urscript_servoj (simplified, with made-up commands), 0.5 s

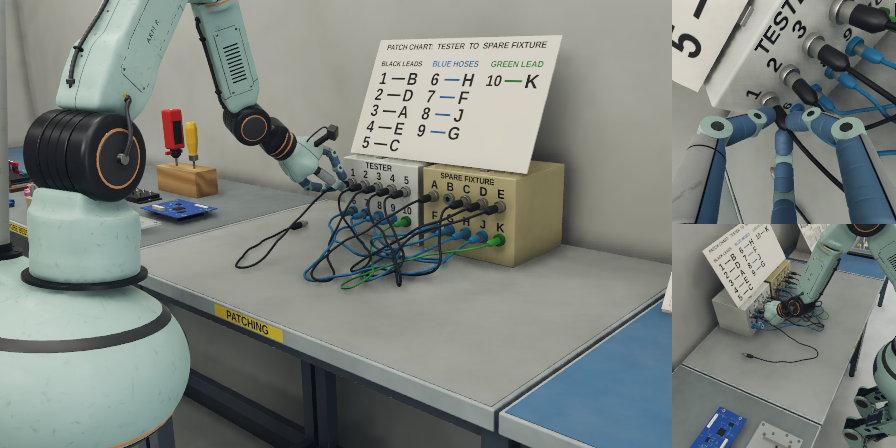R joints -18 23 127 -141 36 -32, 544 96 115, 80 -10 -59, -60 -14 -79, 10, tips 0 -18 148, 9 5 143, -10 6 143. Torso joints 272. Base. Camera -468 -923 415, 68 69 -26, 70 -71 -4
servoj([-0.3166, 0.4049, 2.2156, -2.4672, 0.6274, -0.5568])
rq_move(236)
set_thumb([0.000, -0.018, 0.148])
set_index([0.009, 0.005, 0.143])
set_middle([-0.010, 0.006, 0.143])
set_torso([0.272])
set_base([0.000, 0.000, 0.0000])

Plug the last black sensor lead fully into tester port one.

servoj([-0.3306, 0.3796, 2.2559, -2.4680, 0.6498, -0.5444])
rq_move(196)
set_thumb([0.000, -0.021, 0.147])
set_index([0.026, 0.016, 0.149])
set_middle([-0.020, 0.011, 0.148])
set_base([0.000, 0.000, -0.0001])
